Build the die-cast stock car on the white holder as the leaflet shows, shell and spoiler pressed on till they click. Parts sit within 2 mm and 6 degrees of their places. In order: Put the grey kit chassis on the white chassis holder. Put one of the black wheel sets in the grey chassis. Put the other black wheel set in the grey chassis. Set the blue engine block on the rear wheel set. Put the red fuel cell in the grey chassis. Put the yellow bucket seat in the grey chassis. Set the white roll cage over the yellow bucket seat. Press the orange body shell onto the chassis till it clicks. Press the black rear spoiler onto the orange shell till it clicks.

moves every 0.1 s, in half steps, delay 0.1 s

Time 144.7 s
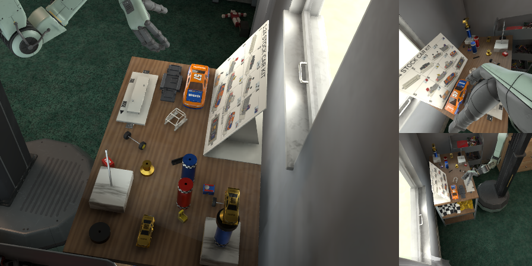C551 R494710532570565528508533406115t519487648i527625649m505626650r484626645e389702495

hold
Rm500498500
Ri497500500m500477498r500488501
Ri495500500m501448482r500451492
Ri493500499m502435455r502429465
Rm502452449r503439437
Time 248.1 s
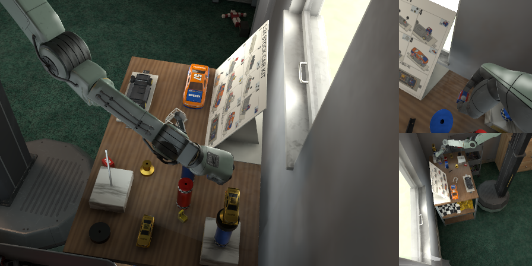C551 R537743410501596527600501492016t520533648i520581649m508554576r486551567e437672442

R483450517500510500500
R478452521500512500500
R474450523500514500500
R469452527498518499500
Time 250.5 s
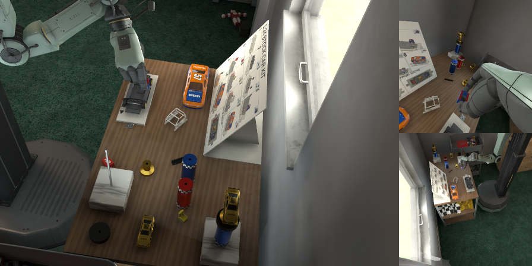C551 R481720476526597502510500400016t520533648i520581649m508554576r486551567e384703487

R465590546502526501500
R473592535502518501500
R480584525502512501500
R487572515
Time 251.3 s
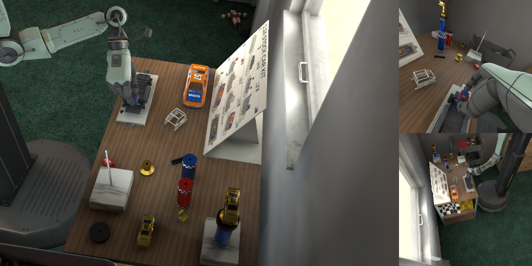C551 R471752489526597496486500401016t520533648i520581649m508554576r486551567e379703486

hold
hold
hold
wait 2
R500506503488498489500
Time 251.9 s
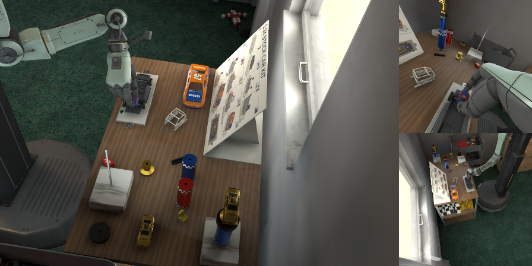C551 R471753489525597497486500401016t520533648i520581649m508554576r486551567e379703486

R498512506478496480500
R497512505483498486500
R497508500
R499504502502500501500
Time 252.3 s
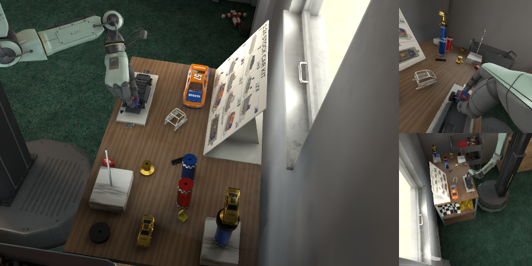C551 R471755489534593487488491401016t520533648i520581649m508554576r486551567e377703485

R498502503505500503500
R501502498509500509500
R503502495512500514500
R505502496511500512500
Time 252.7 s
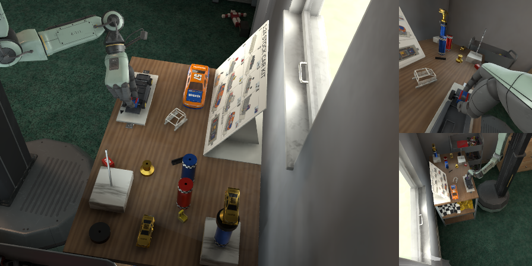C551 R471756490531594490488493401016t520533648i520581649m508554576r486551567e377703485

R505502496509500509500
hold
hold
hold
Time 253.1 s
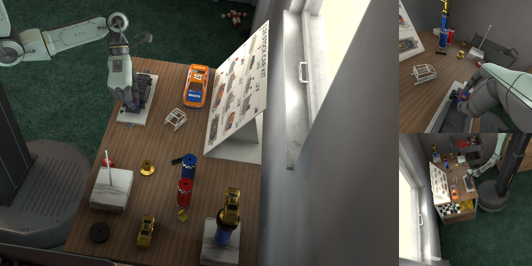C551 R472757489525597496488499401016t520533648i520581649m508554576r486551567e379703486

hold
hold
Rt501506499i501494499
Rt500501500i500499500
Rt500499500i500501500
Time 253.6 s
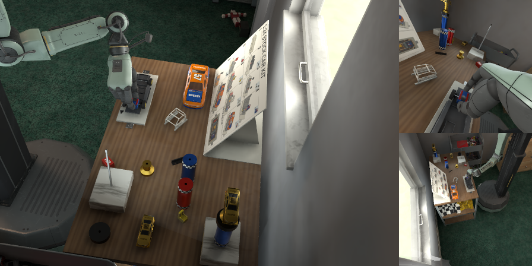C551 R472757489525597496488499401016t520533648i520581649m508554576r486551567e379703486

hold
Rt500499500i500501500
Rt500498500
Rt500496500i500503500
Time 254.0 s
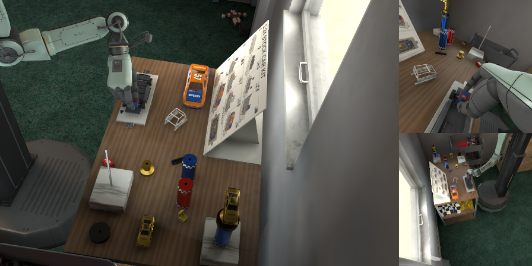C551 R471756489525597496488499401018t520532648i520584650m508554576r486551567e379703486

Rt500495500
Ri500501500
Rt500497500m500499505r500499504
Rm500499507r500499506
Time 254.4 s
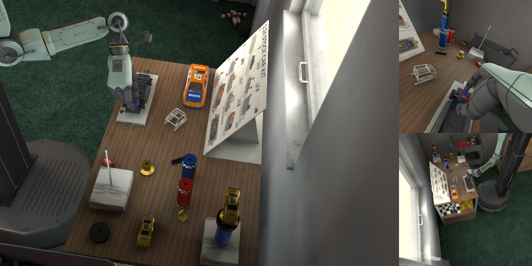C551 R471756489525597496488499401024t519527648i520586650m508554576r486551567e379703486

Ri500501500m500500507r500499506
Rm500500507r500499507
Rm500499506r500499506
Rr500499505
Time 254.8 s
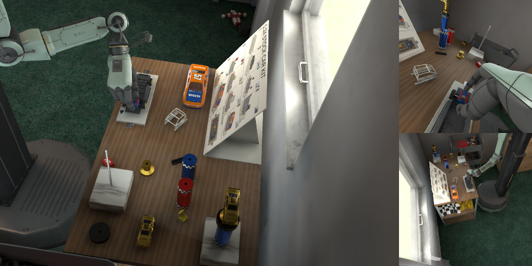C551 R471757489525597496488499401025t519526648i520586650m508553584r487550574e379703486

R501488498t500499500m500500503
R500470497502500501500m500500502
R497458483501494506500
R493456458500484514500i499500500
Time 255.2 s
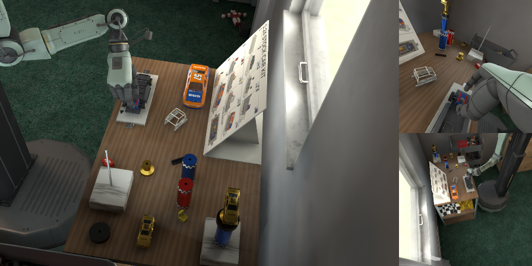C551 R472753489525597497488500401025t519526648i520587650m508552589r487549579e379703486

R491464440501478520500
R488476433499474522500
R488484433499472522500
R490486434497474522500
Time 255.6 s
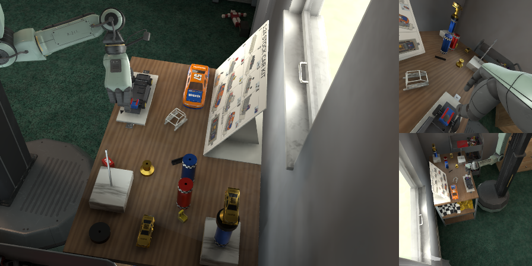C551 R469745476510600501507500400025t519525648i519587650m508552589r487549579e375703484

R490490434495474521500
R488494433493474520500
R488496433492472521500
R489498436492472521500
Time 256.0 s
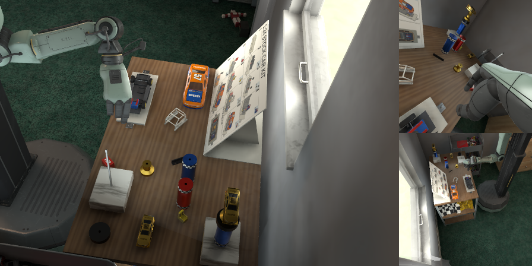C551 R465743461493600498527500404025t519525648i519587650m508552589r487549579e373703485

R489500436491474520500
R489502436489474519500
R489504436489472519500
R488508438487472518500
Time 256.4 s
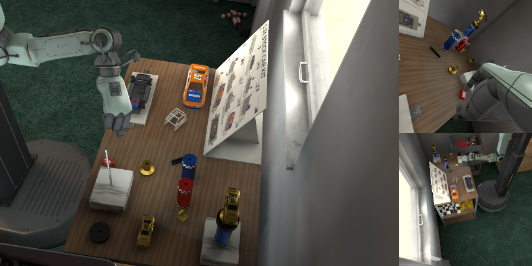C551 R462743446479597490546501411025t519525648i519587650m508552589r487549579e373703485

R488512440486474517500
R489514446487476515500
R491518457489482512500
R493524471491488509500
